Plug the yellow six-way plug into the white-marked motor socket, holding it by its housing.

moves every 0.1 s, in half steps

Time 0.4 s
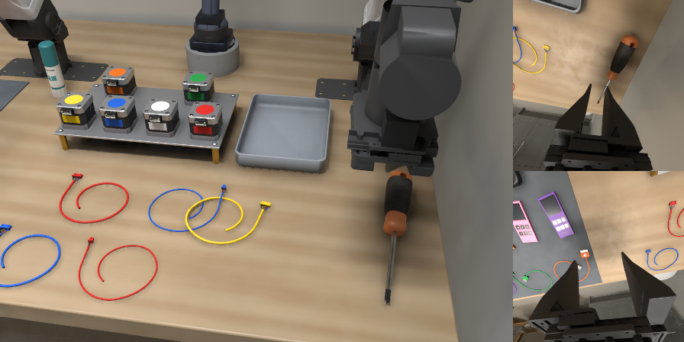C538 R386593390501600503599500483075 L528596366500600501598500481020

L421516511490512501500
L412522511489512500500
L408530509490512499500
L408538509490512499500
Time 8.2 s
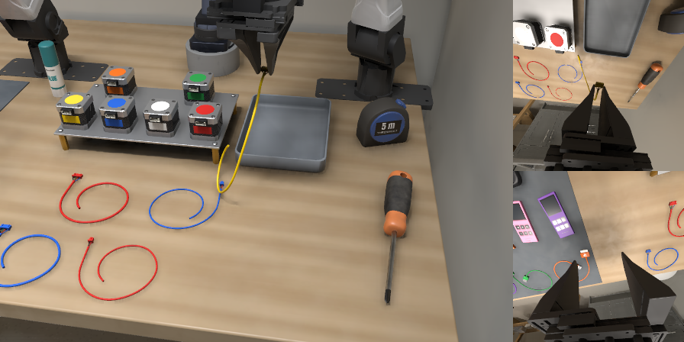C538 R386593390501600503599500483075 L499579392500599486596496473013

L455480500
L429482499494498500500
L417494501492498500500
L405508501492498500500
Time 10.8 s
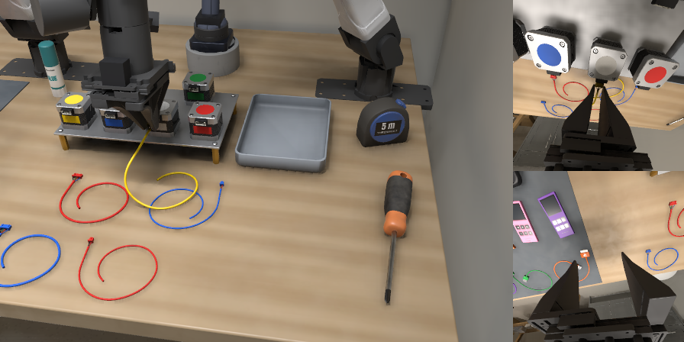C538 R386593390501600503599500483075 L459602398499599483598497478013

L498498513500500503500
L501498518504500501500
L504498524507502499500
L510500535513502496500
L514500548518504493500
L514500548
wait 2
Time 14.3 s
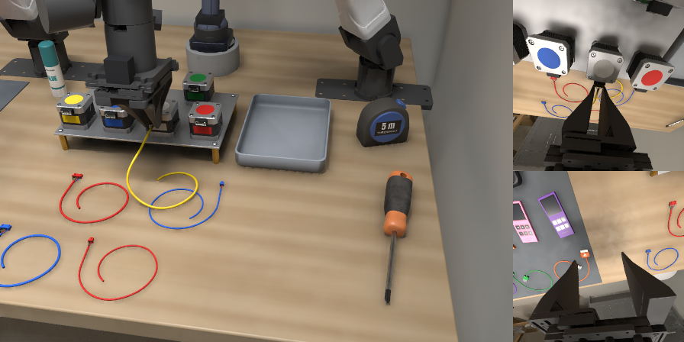C538 R386593390501600503599500483075 L460601400498599484598499478013

L460478587531508517494
L465476604538508516500
L478478617542510509500
L491480630548510503500
L503482643555510496500
L519486656559510489500
L534484669565508484500
L548484680571508478500
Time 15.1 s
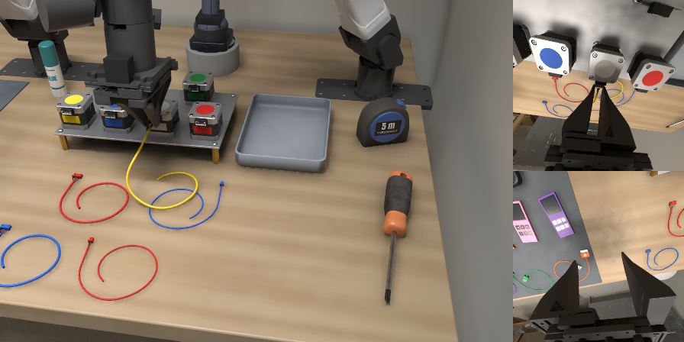C538 R386593390501600503599500483075 L460601401498599486598499478013

L561484690577510469500
L574482700581510462500
L592478721585510455500
L609476741589512451500
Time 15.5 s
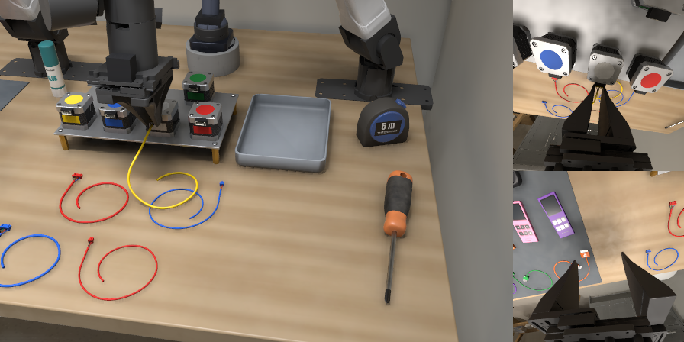C538 R386593390501600503599500483075 L461601402498599486598499478013

L613476745591514447500
hold
hold
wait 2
L614476753
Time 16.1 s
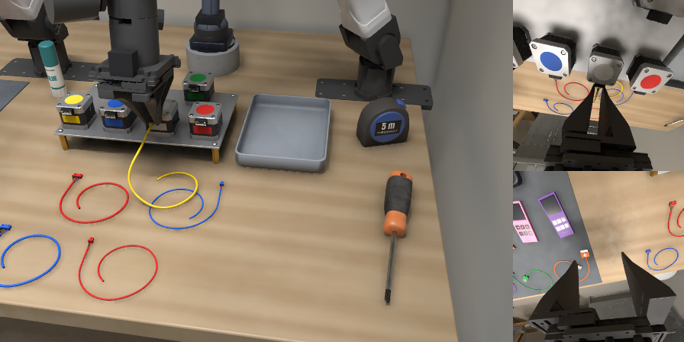C538 R386593390501600503599500483075 L461601402498598482597498478013

L618476760601512443500
L621476760
L613478745599512441500
L578490676575508457500
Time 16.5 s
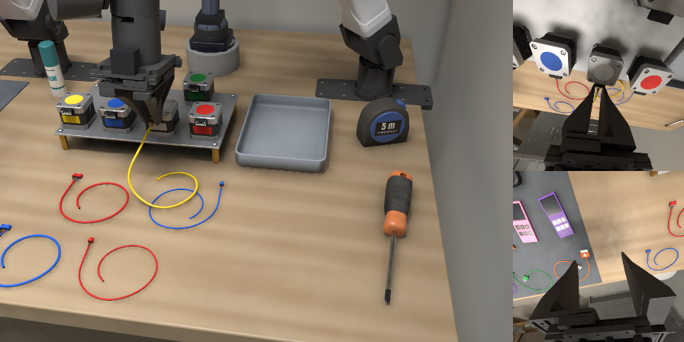C538 R386593390501600503599500483075 L461601402496598481597500478013

L539500594547506473500
L507500516516500490500
L482498453490494504500
L478498440483494508500
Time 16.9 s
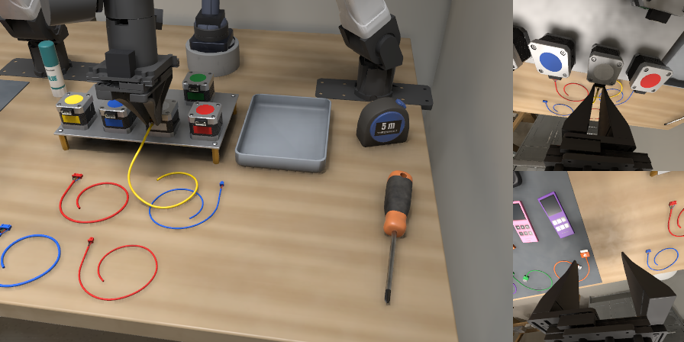C538 R386593390501600503599500483075 L460601400499598480598497479013

L482498450
L489500477494498506500
L497504500504500501500
L499504504504502501500
L500504503
L500504500503500500500
hold
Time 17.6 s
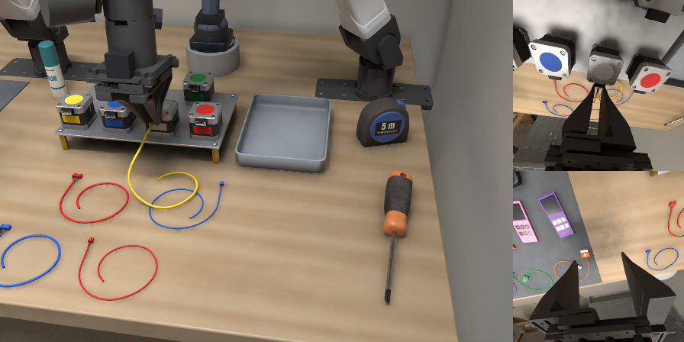C538 R386593390501600503599500483075 L460601400499598482598498479013

L500504503
hold
L501504501503500500510
L501504501503500500505
hold
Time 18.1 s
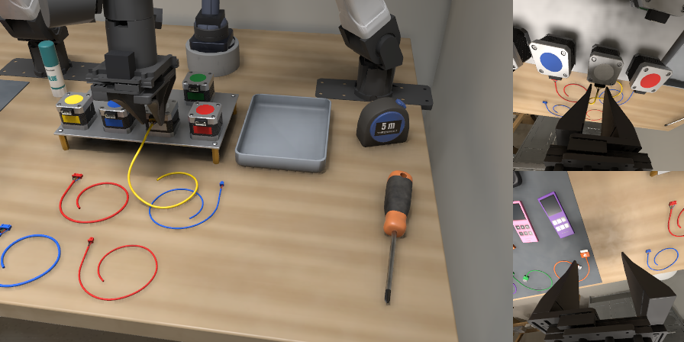C538 R386593390501600503599500483075 L460601400498598482598498479018

hold
hold
L501506496504500499500
L501506490507498499500
hold
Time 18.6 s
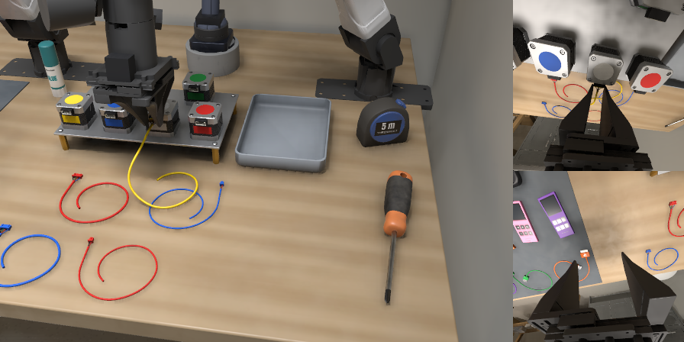C538 R386593390501600503599500483075 L460602399499599484598498479018

L500502494503498500500
hold
L499500499
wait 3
L500502500501500499494
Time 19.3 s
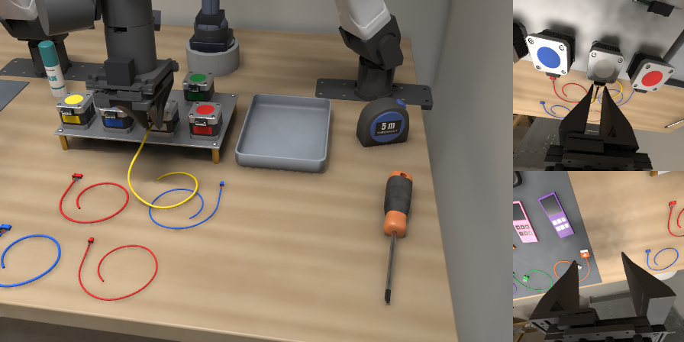C538 R386593390501600503599500483075 L460602399499599485598498480018

hold
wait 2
L499502501
L496502507500502500500
L497502511503504500500
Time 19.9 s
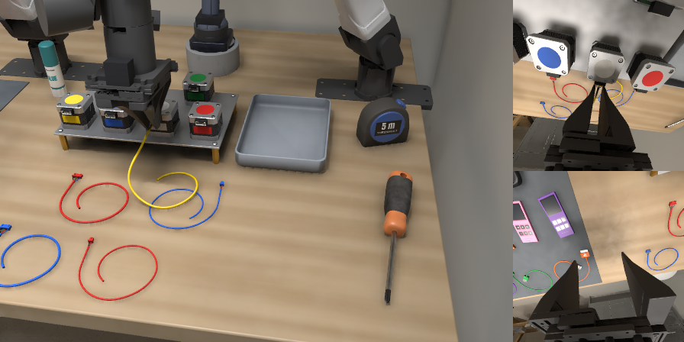C538 R386593390501600503599500483075 L460602399499599485598498479012

L500502517504504499500
L507502527510502496500
L514502543516504493500
L518502550518504493500
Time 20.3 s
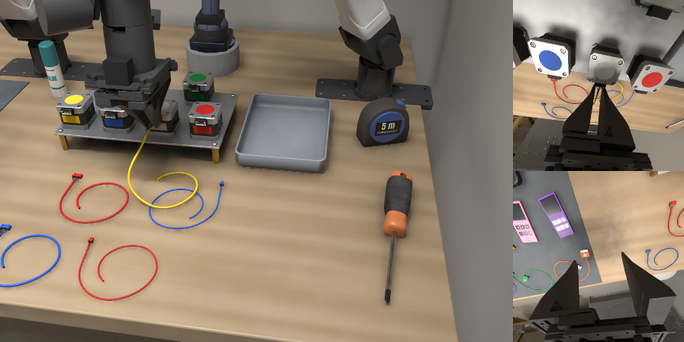C538 R386593390501600503599500483075 L460602400500599486598497479012

L515504550518504493500
L517504548
hold
hold
L530502585534506483500
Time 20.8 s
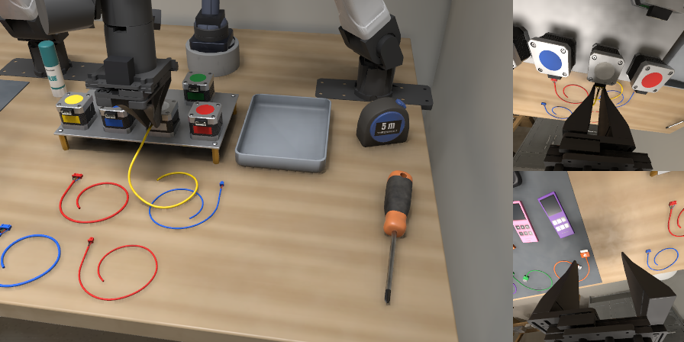C538 R386593390501600503599500483075 L460602400499599486598498479012

L543500621548508478500
L558494656562508469500
L572488687574510464500
L583482710582510458500
L593476731588510455500
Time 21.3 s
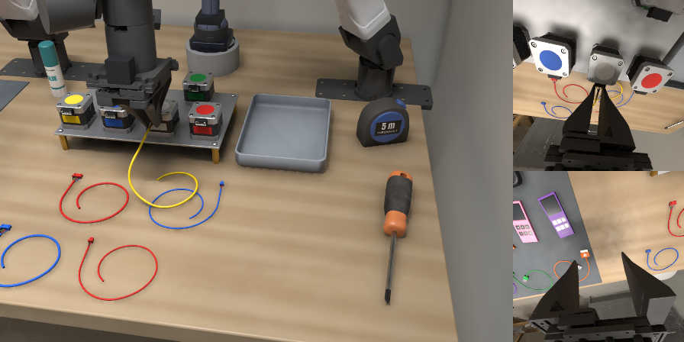C538 R386593390501600503599500483075 L461602401499599487598498479012

L603474747591512450500
L610474760594514447500
L611474761
hold
